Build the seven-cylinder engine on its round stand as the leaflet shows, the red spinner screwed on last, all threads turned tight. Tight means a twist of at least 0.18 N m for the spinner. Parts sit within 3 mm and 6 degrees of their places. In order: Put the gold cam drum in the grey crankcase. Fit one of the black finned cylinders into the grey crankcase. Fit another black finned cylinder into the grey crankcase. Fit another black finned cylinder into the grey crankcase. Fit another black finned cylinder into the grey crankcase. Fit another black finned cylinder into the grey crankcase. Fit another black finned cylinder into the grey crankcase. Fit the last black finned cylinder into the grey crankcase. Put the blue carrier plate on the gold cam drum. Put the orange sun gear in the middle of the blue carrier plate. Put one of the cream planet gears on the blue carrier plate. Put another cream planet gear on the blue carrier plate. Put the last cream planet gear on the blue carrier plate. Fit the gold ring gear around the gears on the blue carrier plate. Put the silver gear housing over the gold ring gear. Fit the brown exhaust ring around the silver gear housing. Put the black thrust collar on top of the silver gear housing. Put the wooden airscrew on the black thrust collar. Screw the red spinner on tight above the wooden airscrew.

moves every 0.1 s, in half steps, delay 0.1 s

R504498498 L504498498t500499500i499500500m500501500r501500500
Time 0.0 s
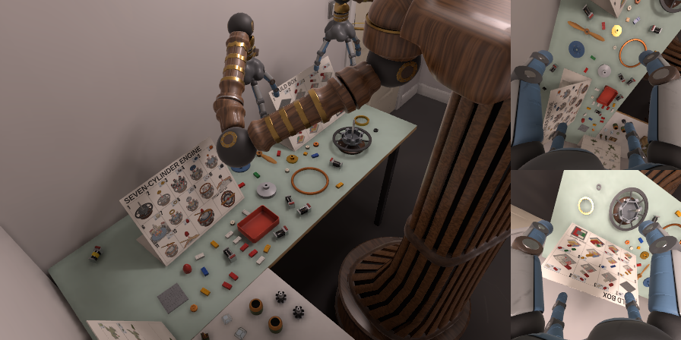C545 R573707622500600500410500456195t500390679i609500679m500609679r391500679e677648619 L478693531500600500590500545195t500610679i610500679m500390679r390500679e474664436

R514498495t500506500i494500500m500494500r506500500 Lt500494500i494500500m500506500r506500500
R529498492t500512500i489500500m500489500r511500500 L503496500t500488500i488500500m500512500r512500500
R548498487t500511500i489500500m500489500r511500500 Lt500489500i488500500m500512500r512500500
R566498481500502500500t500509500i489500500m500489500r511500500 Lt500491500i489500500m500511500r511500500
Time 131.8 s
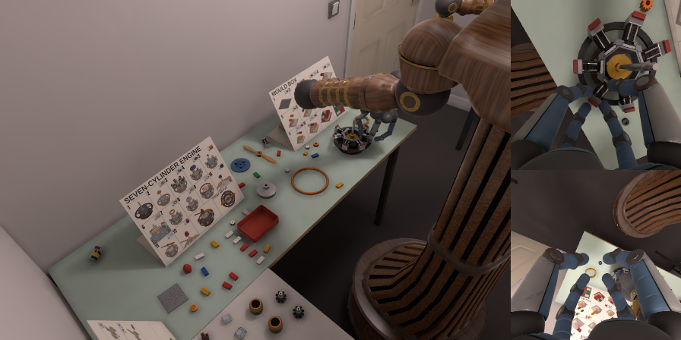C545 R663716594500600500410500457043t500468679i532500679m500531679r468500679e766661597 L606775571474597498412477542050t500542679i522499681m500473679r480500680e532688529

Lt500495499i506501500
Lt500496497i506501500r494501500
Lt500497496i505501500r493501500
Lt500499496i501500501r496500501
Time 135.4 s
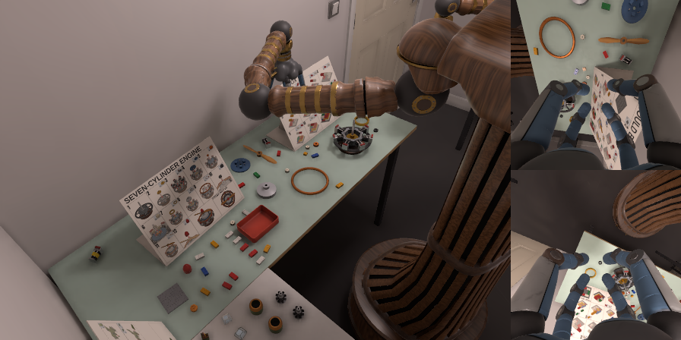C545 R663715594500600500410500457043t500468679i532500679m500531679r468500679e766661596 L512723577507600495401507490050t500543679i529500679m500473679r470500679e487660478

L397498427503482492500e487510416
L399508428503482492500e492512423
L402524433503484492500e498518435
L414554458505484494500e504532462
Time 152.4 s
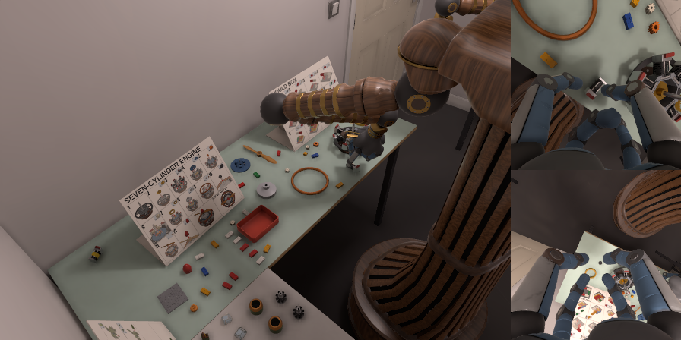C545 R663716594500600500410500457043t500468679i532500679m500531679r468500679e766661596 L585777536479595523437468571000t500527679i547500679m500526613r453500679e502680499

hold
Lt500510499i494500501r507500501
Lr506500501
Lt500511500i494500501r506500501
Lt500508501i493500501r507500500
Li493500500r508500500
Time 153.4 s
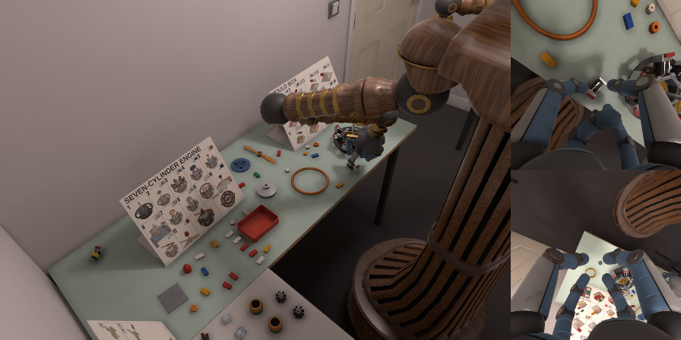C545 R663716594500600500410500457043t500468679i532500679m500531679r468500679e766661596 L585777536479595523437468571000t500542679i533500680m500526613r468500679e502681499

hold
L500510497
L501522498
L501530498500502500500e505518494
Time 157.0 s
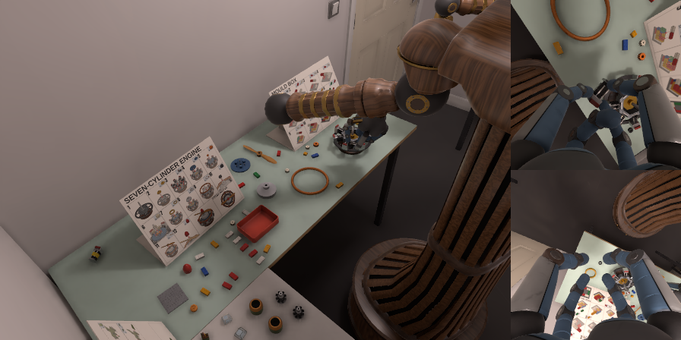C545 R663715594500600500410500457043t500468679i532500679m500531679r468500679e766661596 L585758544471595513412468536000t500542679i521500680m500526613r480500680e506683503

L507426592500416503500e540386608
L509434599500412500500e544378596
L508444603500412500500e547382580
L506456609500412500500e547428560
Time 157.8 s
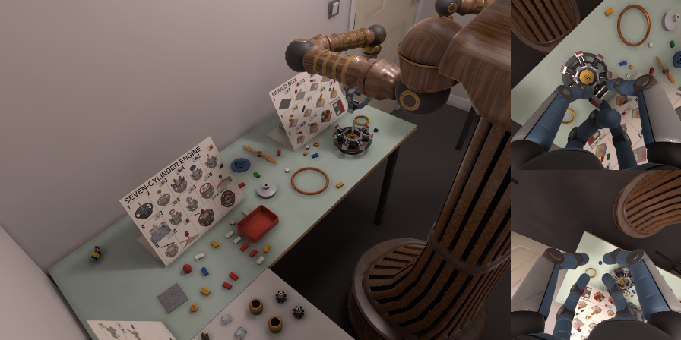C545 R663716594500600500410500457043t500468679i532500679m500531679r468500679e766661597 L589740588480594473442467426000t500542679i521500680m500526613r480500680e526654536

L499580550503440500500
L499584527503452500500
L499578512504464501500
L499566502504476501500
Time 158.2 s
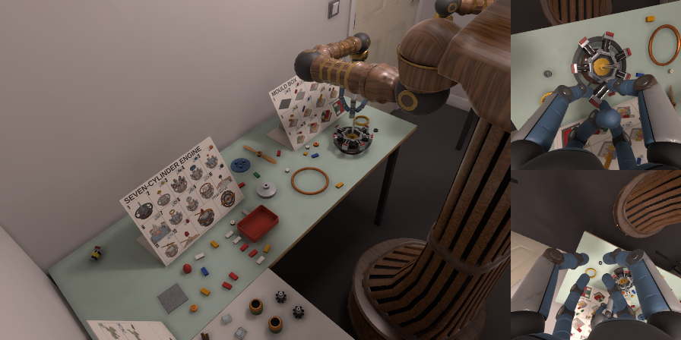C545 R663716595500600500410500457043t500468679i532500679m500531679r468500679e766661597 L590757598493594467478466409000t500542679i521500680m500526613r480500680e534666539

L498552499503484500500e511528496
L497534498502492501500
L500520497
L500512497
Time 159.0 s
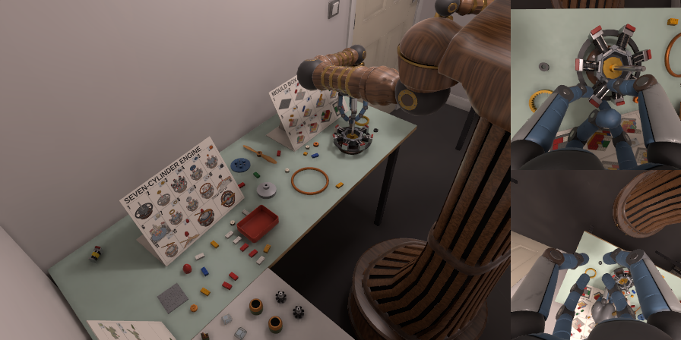C545 R663715594500600500410500457043t500468679i532500679m500531679r468500679e766661596 L590769599496594467489467406000t500542679i521500680m500526613r480500680e536674538

hold
L500498497500498500500
hold
L499502494498498499500
L499504494
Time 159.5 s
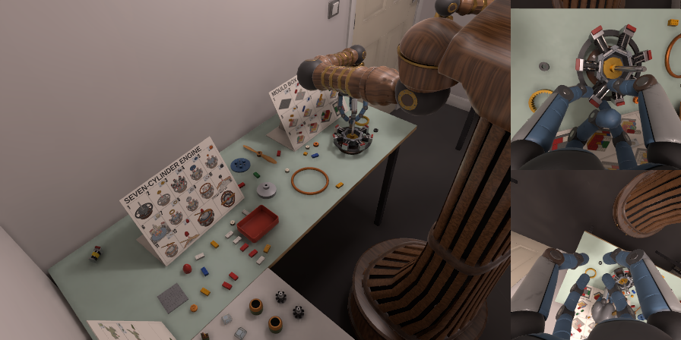C545 R663716594500600500410500457043t500468679i532500679m500531679r468500679e766661596 L590769598496594467489467406000t500542679i521500680m500526613r480500680e536674538

L500508497
L500508497
L500506497
L500504497
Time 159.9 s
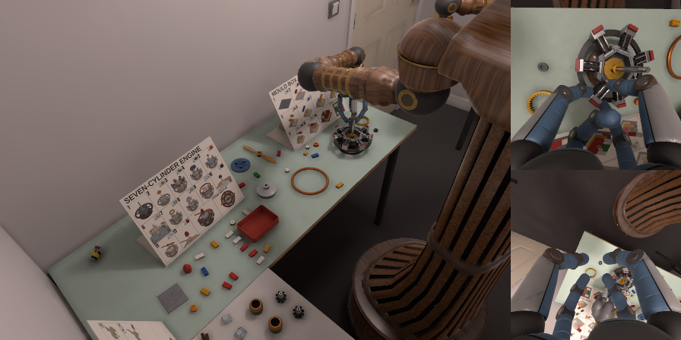C545 R663716594500600500410500457043t500468679i532500679m500531679r468500679e766661596 L590771598497594466490466406000t500542679i521500680m500526613r480500680e536675538

hold
hold
hold
L500504497503500500500
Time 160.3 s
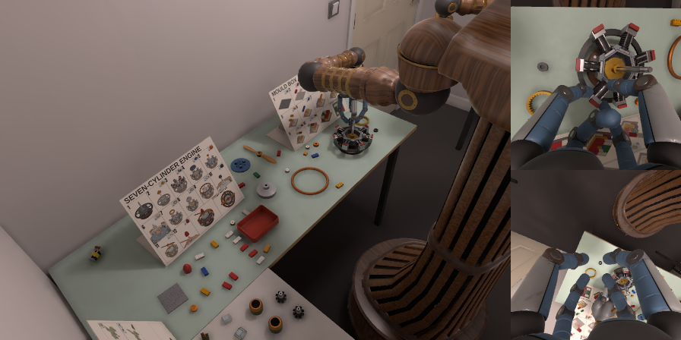C545 R663716594500600500410500457043t500468679i532500679m500531679r468500679e766661596 L590771598497594467490466406000t500542679i521500680m500526613r480500680e536675538

L500510497506500499500
L498514496
L498516496503500500500
L500514497500500500500
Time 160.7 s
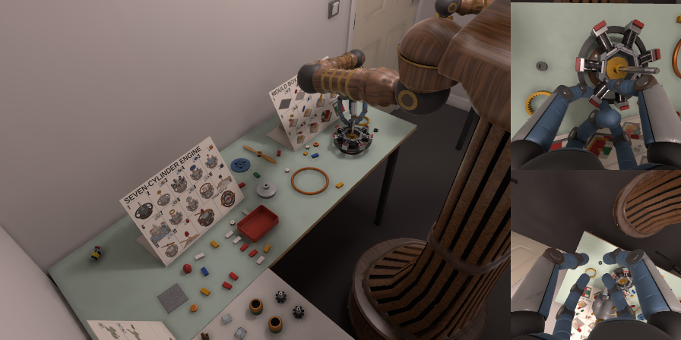C545 R663715594500600500410500457043t500468679i532500679m500531679r468500679e766661596 L590774598497595469490469406000t500542679i521500681m500526613r480500680e536676537

L500508497
L500504497
L500500497500500500500
hold
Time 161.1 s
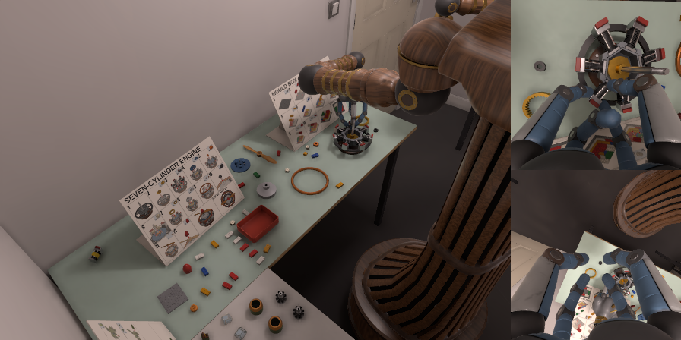C545 R663716595500600500410500457043t500468679i532500679m500531679r468500679e766661596 L590776598497595468490468406000t500542679i521500681m500526613r480500680e537678537

hold
Li506500500r494500500
hold
Li506500500r494500500
Li506500500r494500500
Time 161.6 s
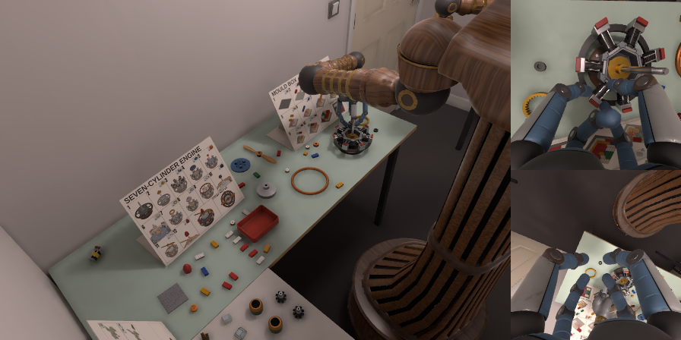C545 R663716594500600500410500457043t500468679i532500679m500531679r468500679e766661596 L590776598497595468490468406000t500542679i525500680m500526613r476500680e537678537

Li505500499r495500499
Li503500499r497500499
hold
hold
hold
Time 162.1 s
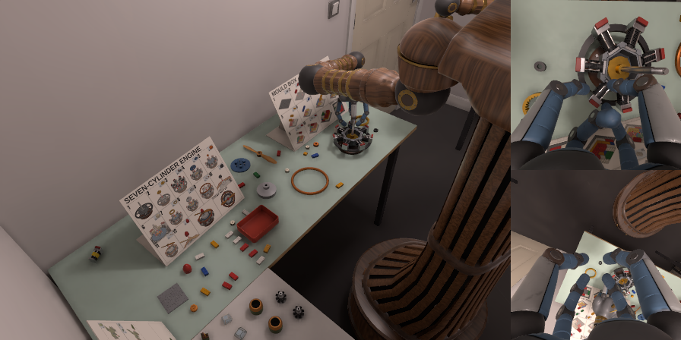C545 R663716594500600500410500457043t500468679i532500679m500531679r468500679e766661596 L590776598497595468490468406000t500542679i530500679m500526613r471500679e537678537

L500484497t500498500i511500500m500463552r489500500
L500466497m500435565e497480508
L498448499t500499500e493468509
L495434496500498500500r495500500
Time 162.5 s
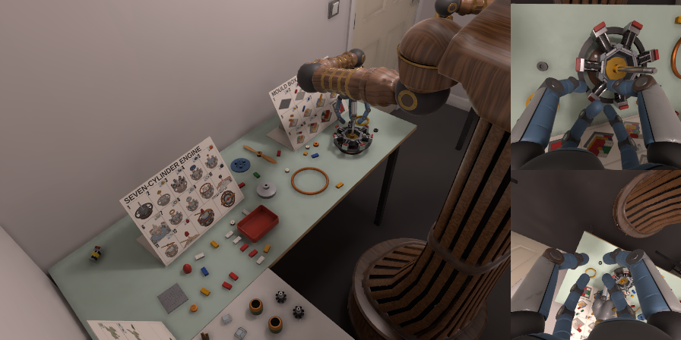C545 R663716595500600500410500457043t500468679i532500679m500531679r468500679e766661596 L590771598497595468490468406033t500541679i538500679m500488666r462500679e536676537

L485420490500496500500m500482506
L468414485503492500500
L445416480503488500500m500497501e444456471
L424426474503488500500
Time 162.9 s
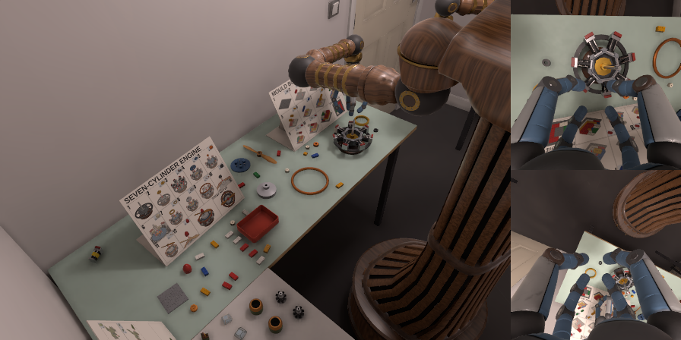C545 R663716595500600500410500457043t500468679i532500679m500531679r468500679e766661596 L585754597498596470494470405062t500541679i540500679m500460679r459500679e528668535

L409442467504486498500
L402456463504484498500e429480434
L397466463504484501500e433480430
L394474463504484501500e440484430
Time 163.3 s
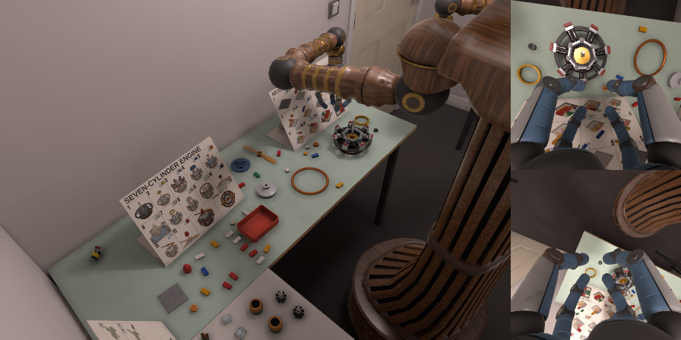C545 R663715594500600500410500457043t500468679i532500679m500531679r468500679e766661596 L565742590502597474504474403062t500541679i540500679m500459679r459500679e511661522

L393482462504482501500e446492427
L393486462506482502500e450492425
L394490460506482502500e455494424
L393494462506480502500e461496426
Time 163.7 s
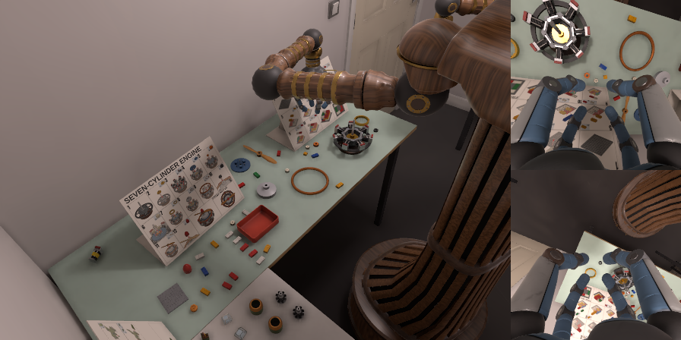C545 R663715594500600500410500457043t500468679i532500679m500531679r468500679e766661596 L538738581504598480520480404062t500541679i540500679m500459679r459500679e495657499

L394498463507480501500e466496427
L394500460506480502500e470498428
L394500460508480503500e474498429
L394502463508482503500e479500433
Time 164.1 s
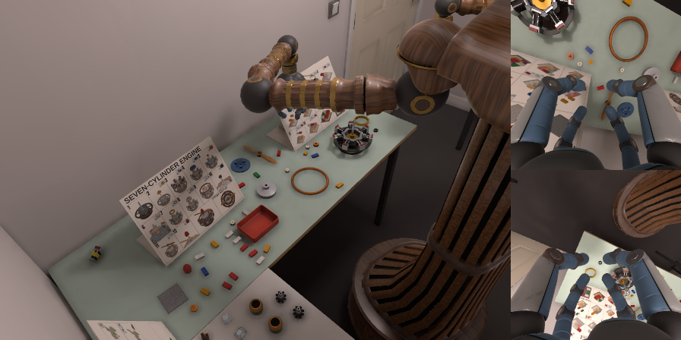C545 R663715594500600500410500457043t500468679i532500679m500531679r468500679e766661596 L518738575506599485533484407062t500541679i540500679m500459679r459500679e489657486

L396506461506482505500e484504439
L396512461506480505500e488508445
L394518463506480505500e491508447
L397524463506482505500e493508454
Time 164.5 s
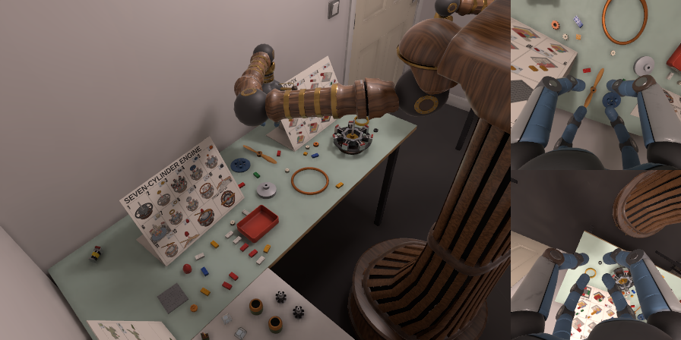C545 R663715594500600500410500457043t500468679i532500679m500531679r468500679e766661596 L494741567505599491546490412062t500541679i540500679m500459679r459500679e485657471

L402530463506484505500e496516459
L404538463506484505500e499522469
L411550468506484505500e502524478
L421560471505486504500
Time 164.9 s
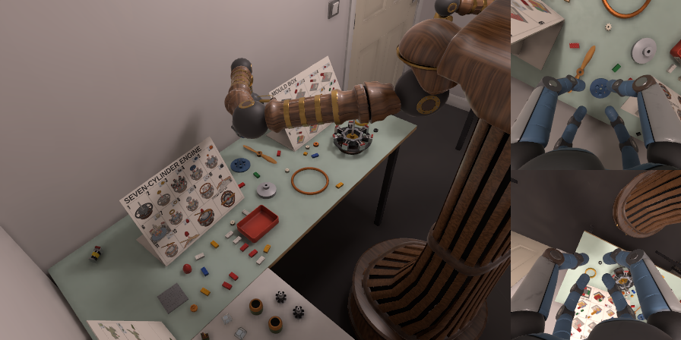C545 R663715594500600500410500457043t500468679i532500679m500531679r468500679e766661596 L472748560503600496558495418062t500541679i540500679m500459679r459500679e484660461

L439568477503488505500
L455570483503490505500
L471568488503492505500e509536507
L483562492502494504500e510530510
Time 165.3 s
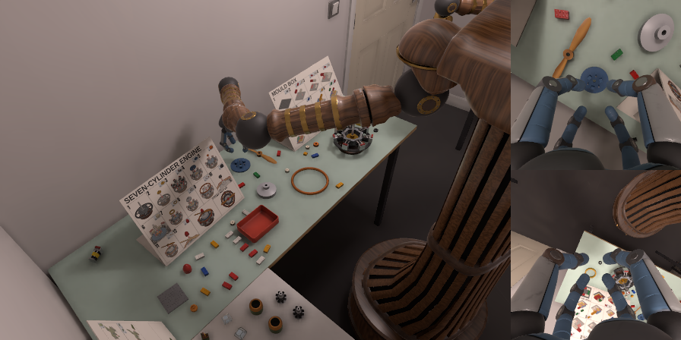C545 R663715594500600500410500457043t500468679i532500679m500531679r468500679e766661596 L459764555502600498565498424062t500541679i540500679m500459679r459500679e486668458

L495552496503496502500e509528512
L501542498
L501528498500498503500
L501516498
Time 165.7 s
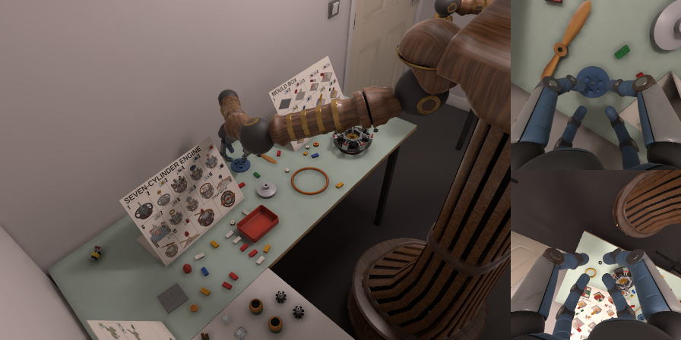C545 R663715594500600500410500457043t500468679i532500679m500531679r468500679e766661596 L457775555501600500567499426062t500541679i540500679m500459679r459500679e487674459

L503508500
L503504500
hold
hold
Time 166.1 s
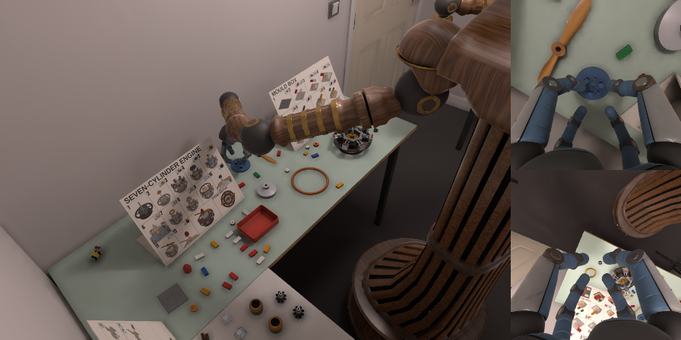C545 R663715594500600500410500457043t500468679i532500679m500531679r468500679e766661596 L457777555500600500567500426062t500541679i540500679m500459679r459500679e488676460

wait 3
L504498498
hold
L503498500
hold
hold
L503504502500502500500
L505512507500504500500
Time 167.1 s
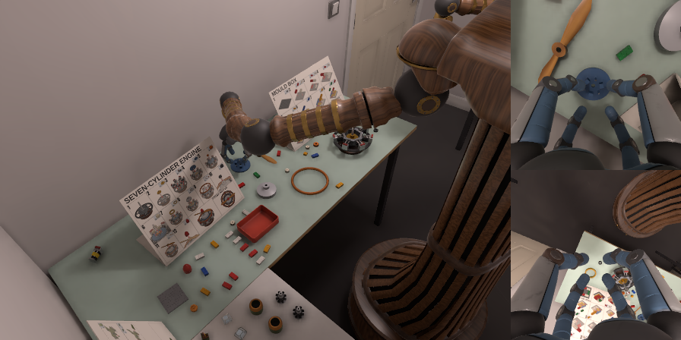C545 R663715594500600500410500457043t500468679i532500679m500531679r468500679e766661596 L457777555500600500567500426062t500541679i540500679m500459679r459500679e488676460

L505522507502506501500
L502526504502506501500
L502526501500504500500
L503526500500502500500
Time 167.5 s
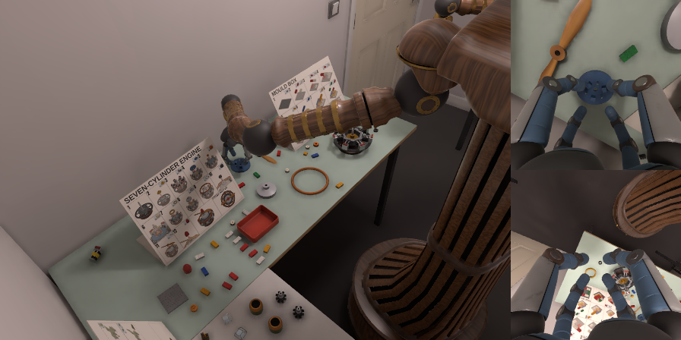C545 R663715594500600500410500457043t500468679i532500679m500531679r468500679e766661596 L458782556500600500564500423062t500541679i540500679m500459679r459500679e489678462

L503522500
L501516498e504506511
L501510498e503502510
L501506498e503504512
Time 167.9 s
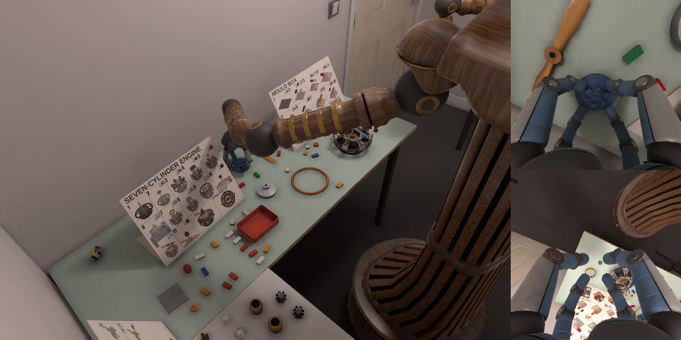C545 R663715594500600500410500457043t500468679i532500679m500531679r468500679e766661596 L458787557500600500563500423062t500541679i540500679m500459679r459500679e490681464

L501504498
hold
hold
hold
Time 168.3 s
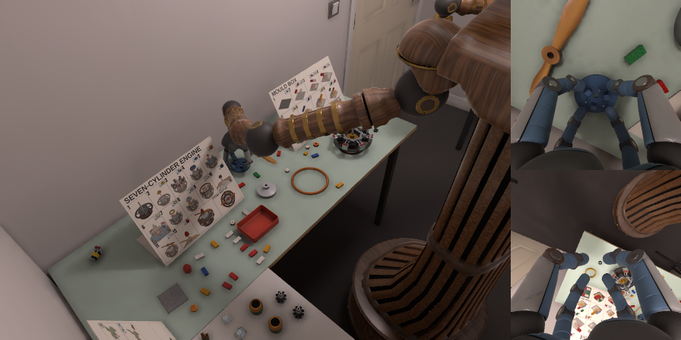C545 R663715594500600500410500457043t500468679i532500679m500531679r468500679e766661596 L458788557500600500563500423062t500541679i540500679m500459679r459500679e491681464

Lt500495500i494500500m500505500r506500500
hold
Lt500495500i494500500m500505500r506500500
Lt500495500i494500500m500505500r506500500
Lt500495500i494500500m500505500r506500500
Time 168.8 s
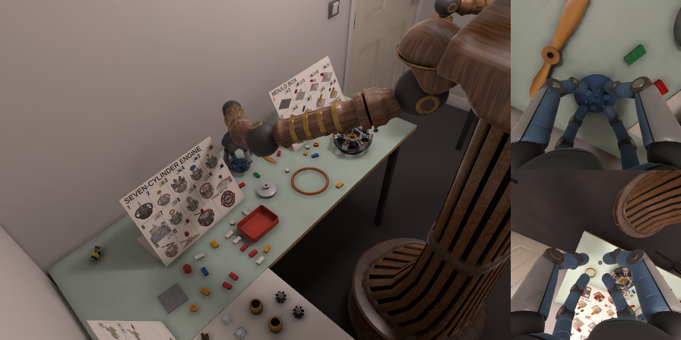C545 R663715594500600500410500457043t500468679i532500679m500531679r468500679e766661596 L458788557500600500563500423052t500536679i535500679m500464679r465500679e491681464

Lt500495500i494500500m500505500r506500500
Lt500495500i499500499m500506500r501500499
Lt500495500m500506500
Lt500495500m500506500
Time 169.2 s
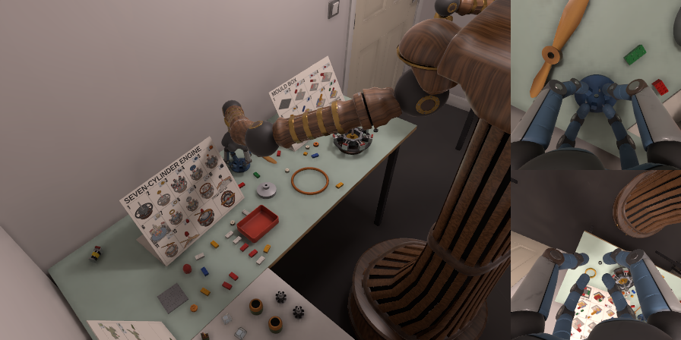C545 R663715594500600500410500457043t500468679i532500679m500531679r468500679e766661596 L458788557500600500563500423040t500529679i533500680m500470679r467500680e491681464

Lt500495500m500506500
Lt500499500m500506500
Lm500507499
Lm500508499
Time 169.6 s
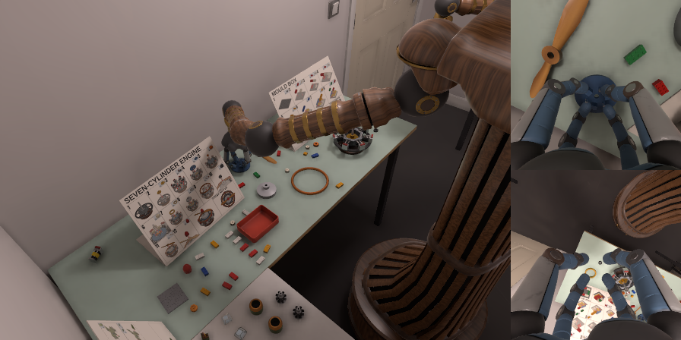C545 R663715594500600500410500457043t500468679i532500679m500531679r468500679e766661596 L458788557500600500563500423032t500527680i533500679m500475680r466500679e491681464

Lt500494498i495500498m500505497r505500498
Lt500490496i491499496m500508495r510500496
Li490500496m500508495r510500496
Lm500509495r510501496
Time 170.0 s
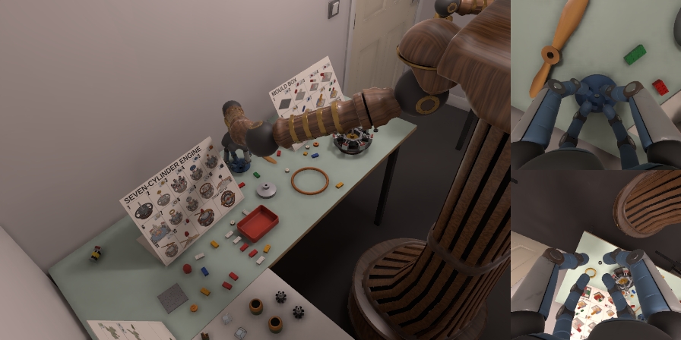C545 R663715594500600500410500457043t500468679i532500679m500531679r468500679e766661596 L458788557500600500563500423029t500525679i532500678m500476679r467499679e491681464

hold
hold
L501488498
L501476498
L502462497
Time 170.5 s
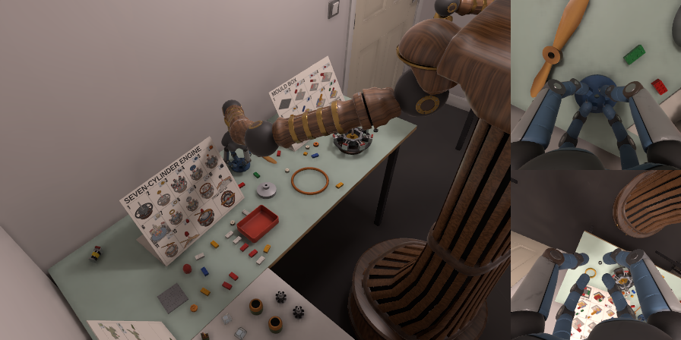C545 R663715594500600500410500457043t500468679i532500679m500531679r468500679e766661596 L458786557500600500563500423029t500525679i532500678m500477679r467499679e490680463

L507454498501502498500
L525444504501506498500e489470491
L546438506500510500500
L573438511500514500500
